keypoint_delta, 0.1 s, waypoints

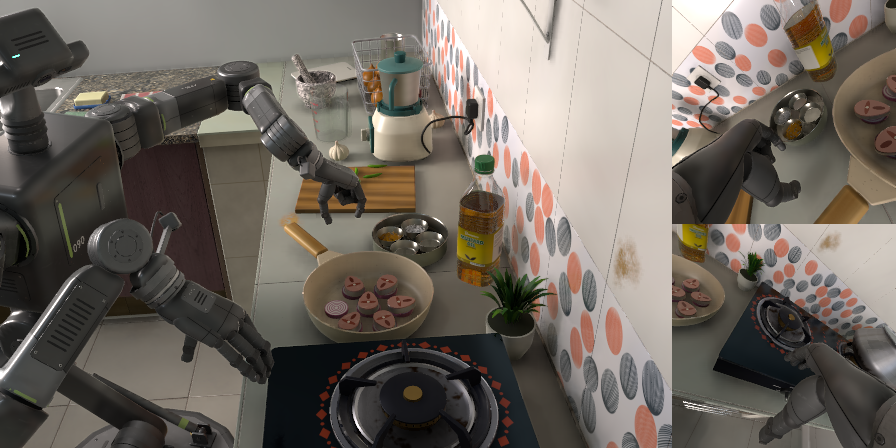R -198 647 669, 0 100 0, 98 0 -20, 96, tips 15 -12 123, 21 106 124, 4 106 125, -13 107 122, -28 104 102. L -34 739 1178, 0 100 0, -96 0 -29, 32, tips 15 -14 124, 15 -79 125, 7 -44 74, -10 -40 66, -21 -39 59. Base. Camera 1631, -4 54 84, 100 7 0

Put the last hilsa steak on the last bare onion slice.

R500500500500500500500500500 L491500607502500510497500488t500500500i500500500m500500500r500500500l499500499 B500499500
